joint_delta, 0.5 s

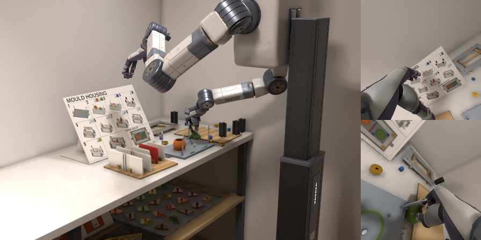R joints 15 24 -42 81 -15 -64 60, 530 -251 43, 0 -26 -97, 96 -26 7, 0, tips 15 35 124, 16 57 125, 6 44 71, -10 40 63, -21 39 56. L joints 48 11 -45 92 15 -92 45, 624 37 341, 0 0 -100, -100 0 0, 96, tips 15 12 123, 21 -106 124, 4 -106 125, -13 -107 122, -28 -104 102. Torso joints 915. Base. Camera -697 1599 666, 56 -79 -25, -82 -58 0

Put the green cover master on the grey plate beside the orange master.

R493521514581524443470499t502518494i503484493m500500495r500501495l500500497 L500500500501500499500500
